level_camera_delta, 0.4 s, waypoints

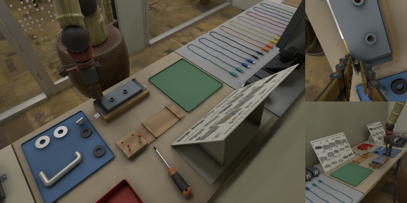R -243 591 513, 0 100 0, 40 0 -92, 15. Base. Camera 1479, -1 77 63, 100 1 0

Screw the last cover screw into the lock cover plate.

R499500500500500500485 B500500500
